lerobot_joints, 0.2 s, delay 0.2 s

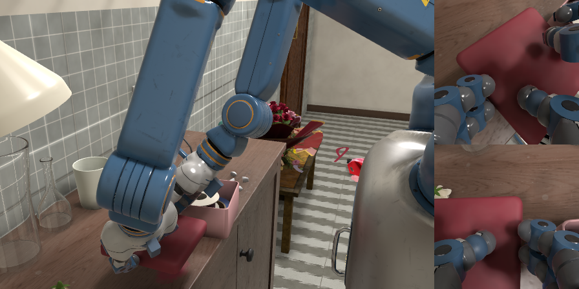R joints -36 63 -5 110 40 -28 78, 494 126 901, 60 23 -76, 6 -97 -24, 21, tips 0 -22 115, 15 20 117, -15 24 118. L joints -5 54 -47 110 87 57 -42, 477 246 899, 36 -54 -76, -61 -75 25, 22, tips 0 22 116, 15 -20 117, -17 -24 119. Torso joints 233. Camera 174 712 1263, 34 -88 -35, -93 -36 0
{"right_j1.pos": -36.0, "right_j2.pos": 62.9, "right_j3.pos": -5.4, "right_j4.pos": 109.5, "right_j5.pos": 39.9, "right_j6.pos": -28.3, "right_j7.pos": 78.1, "right_grip.pos": 19, "right_thumb_x.pos": 0.0, "right_thumb_y.pos": -22.1, "right_thumb_z.pos": 115.5, "right_index_x.pos": 15.2, "right_index_y.pos": 20.0, "right_index_z.pos": 117.2, "right_middle_x.pos": -14.8, "right_middle_y.pos": 23.8, "right_middle_z.pos": 118.1, "left_j1.pos": -5.3, "left_j2.pos": 53.8, "left_j3.pos": -46.9, "left_j4.pos": 109.8, "left_j5.pos": 86.9, "left_j6.pos": 57.4, "left_j7.pos": -42.1, "left_grip.pos": 19, "left_thumb_x.pos": 0.0, "left_thumb_y.pos": 22.1, "left_thumb_z.pos": 115.6, "left_index_x.pos": 15.2, "left_index_y.pos": -20.4, "left_index_z.pos": 117.2, "left_middle_x.pos": -17.0, "left_middle_y.pos": -24.0, "left_middle_z.pos": 118.6, "t1.pos": 232.6}

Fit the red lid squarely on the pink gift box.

{"right_j1.pos": -27.5, "right_j2.pos": 51.7, "right_j3.pos": -5.1, "right_j4.pos": 122.9, "right_j5.pos": 26.4, "right_j6.pos": -32.3, "right_j7.pos": 78.7, "right_grip.pos": 16, "right_thumb_x.pos": 0.0, "right_thumb_y.pos": -22.4, "right_thumb_z.pos": 115.5, "right_index_x.pos": 15.2, "right_index_y.pos": 20.3, "right_index_z.pos": 117.3, "right_middle_x.pos": -15.9, "right_middle_y.pos": 16.7, "right_middle_z.pos": 116.1, "left_j1.pos": -14.9, "left_j2.pos": 48.3, "left_j3.pos": -42.9, "left_j4.pos": 122.5, "left_j5.pos": 99.1, "left_j6.pos": 51.5, "left_j7.pos": -47.8, "left_grip.pos": 16, "left_thumb_x.pos": 0.0, "left_thumb_y.pos": 22.3, "left_thumb_z.pos": 115.6, "left_index_x.pos": 15.2, "left_index_y.pos": -20.2, "left_index_z.pos": 116.6, "left_middle_x.pos": -13.0, "left_middle_y.pos": -17.0, "left_middle_z.pos": 115.6, "t1.pos": 232.4}
